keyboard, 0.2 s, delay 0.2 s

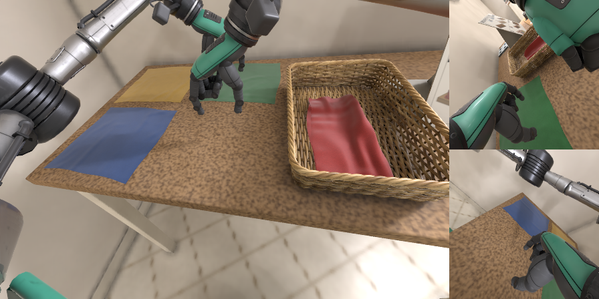R -43 219 318, 0 100 0, -99 0 12, 43, tips 15 7 124, 15 86 126, 6 43 74, -10 40 66, -22 40 59. L -26 215 495, 2 99 14, -99 0 11, 43, tips 15 -7 124, 15 -86 125, 6 -43 74, -10 -40 66, -21 -39 59. Base. Head 22 28. Camera 1097, -10 73 67, 99 14 0

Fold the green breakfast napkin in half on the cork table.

B 27 15 -0.9
